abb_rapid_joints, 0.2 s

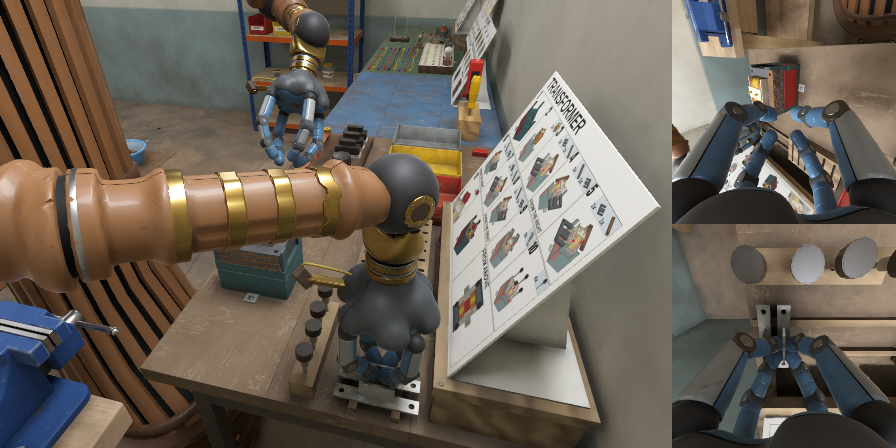R joints 41 67 -97 83 67 -81 -5, 734 -224 52, 0 0 -100, 65 76 0, 8, tips 0 -14 178, 13 1 179, 0 13 178, -13 -1 178. L joints 81 66 -114 134 81 -52 9, 448 103 186, 6 -71 -70, -74 44 -50, 35, tips 0 28 179, 27 0 179, 0 -28 179, -28 0 178. Torso joints 471. Base. Camera 788 -573 542, -27 77 -58, 95 32 0
T_ROB_R: MoveAbsJ [41.5,66.9,-97.0,82.9,67.4,-80.8,-5.0], vmax, fine, tool0;
T_ROB_R: g_MoveTo 7.6;
T_ROB_R: Set_thumb [0.0,-14.0,177.9];
T_ROB_R: Set_index [12.7,0.9,178.8];
T_ROB_R: Set_middle [0.4,13.2,178.4];
T_ROB_R: Set_ring [-13.2,-1.1,178.0];
T_ROB_L: MoveAbsJ [81.3,66.4,-114.0,134.4,81.3,-51.6,9.0], vmax, fine, tool0;
T_ROB_L: g_MoveTo 35.5;
T_ROB_L: Set_thumb [0.0,27.5,178.7];
T_ROB_L: Set_index [26.9,-0.2,178.5];
T_ROB_L: Set_middle [-0.1,-27.6,178.6];
T_ROB_L: Set_ring [-27.6,0.1,178.4];
Set_torso [470.6];
Set_base [0.0,0.0,0.0];

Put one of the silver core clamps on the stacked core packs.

T_ROB_R: MoveAbsJ [42.4,67.9,-95.8,85.4,68.2,-82.6,-4.2], vmax, fine, tool0;
T_ROB_R: g_MoveTo 0.0;
T_ROB_R: Set_thumb [0.0,-9.0,175.3];
T_ROB_R: Set_index [4.6,-1.2,174.7];
T_ROB_R: Set_middle [-0.5,6.2,175.2];
T_ROB_R: Set_ring [-7.1,0.7,174.8];
T_ROB_L: MoveAbsJ [81.3,66.4,-114.1,134.5,81.3,-51.6,9.0], vmax, fine, tool0;
T_ROB_L: g_MoveTo 36.0;
T_ROB_L: Set_thumb [0.0,27.3,178.8];
T_ROB_L: Set_index [27.7,0.1,178.8];
T_ROB_L: Set_middle [0.2,-27.6,178.6];
T_ROB_L: Set_ring [-27.3,-0.1,178.7];
Set_base [0.1,0.0,0.0];
